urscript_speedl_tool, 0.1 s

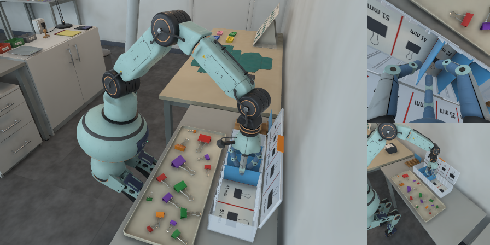R 200 632 617, 0 100 -2, 32 2 95, 32, tips 0 -24 146, 21 12 146, -20 12 146. Base. Camera 714, 0 59 81, 100 0 0

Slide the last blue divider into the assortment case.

speedl(in_tool([0.050, 0.104, -0.094, 0.00, 0.01, 0.44]), a=5)
rq_move(197)
set_thumb([0.000, 0.000, 0.000])
set_index([0.000, 0.000, 0.000])
set_middle([0.000, 0.000, 0.000])
set_base([0.000, 0.000, 0.00])
